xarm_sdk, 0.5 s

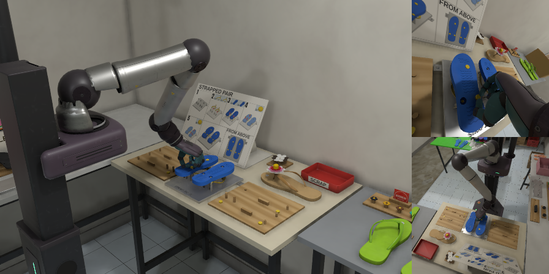R 494 37 54, 0 0 -100, 77 -64 0, 2, tips 18 32 106, 19 55 108, 7 44 65, -10 42 58, -22 41 53. Base. Camera -463 -1082 800, 63 68 -38, 73 -69 -3
arm.set_servo_cartesian([494.1, 37.0, 54.4, -179.9, -0.3, 50.4])
arm.set_gripper_position(20)
arm.move_thumb(18.0, 32.4, 106.2)
arm.move_index(18.6, 55.0, 108.3)
arm.move_middle(6.6, 44.3, 65.3)
arm.move_ring(-9.9, 41.6, 58.2)
arm.move_little(-21.9, 41.1, 52.5)
base.move(0.0, 0.0, 0.0)

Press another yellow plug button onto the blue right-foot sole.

arm.set_servo_cartesian([493.7, 36.6, 50.1, -179.9, -0.3, 50.4])
arm.set_gripper_position(0)
arm.move_thumb(17.4, 33.5, 105.2)
arm.move_index(19.5, 50.2, 105.8)
arm.move_ring(-10.0, 41.7, 58.1)
arm.move_little(-21.4, 40.7, 52.7)
base.move(0.0, 0.1, 0.0)
